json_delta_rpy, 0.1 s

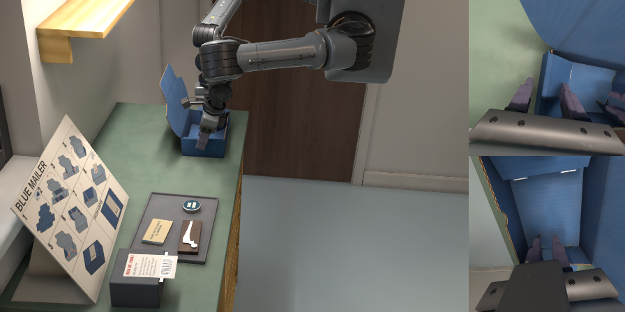R 438 -99 60, -6 0 -100, 100 8 -6, 22. L 446 61 61, 28 -15 -95, 1 -99 16, 50. Base. Camera 222 1694 993, 6 -86 -51, -100 -9 3

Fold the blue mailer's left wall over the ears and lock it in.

{"right": {"grip": 0.24}, "left": {"position": {"x": 2.8, "y": 1.9, "z": -5.6}, "rotation": {"roll": 1.6, "pitch": -4.0, "yaw": 0.5}, "grip": 0.35}}
